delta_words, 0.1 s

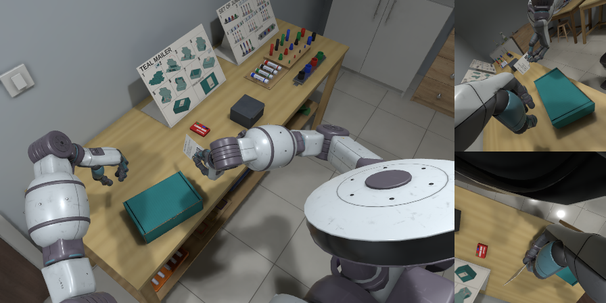R -79 949 724, -61 37 70, 23 93 -29, 0, tips 19 55 151, 33 62 154, 9 70 156. L -352 937 617, 0 100 0, -78 0 -62, 16, tips 21 -40 153, 30 -76 154, 6 -76 155. Base. Camera 1920, 2 79 62, 100 -2 0

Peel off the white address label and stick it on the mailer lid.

R left 39 up 2 near 51 cw 2t503506498i499496498m500491496 L right 0 tipaway 0 open 1t500500500i500500500m500500500 B500500500
